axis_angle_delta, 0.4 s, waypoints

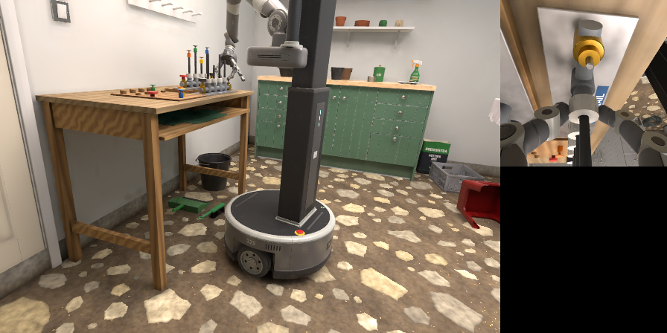R 530 -191 929, -17 47 -86, -97 -26 5, 31, tips 0 -28 175, 30 112 167, 0 26 177, -30 112 167. Base. Camera -606 1357 999, 48 -81 -32, -85 -52 5

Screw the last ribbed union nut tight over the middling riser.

position: -0.3 0.0 0.1; rotation: 0.00 -0.01 -1.00 41.7; gripper: 1.6; thumb: 0.0 1.8 -0.6; index: 0.0 -1.3 0.7; middle: 0.0 -2.7 -1.0; ring: 0.0 -0.8 0.5
base: 0.0 0.0 0.0
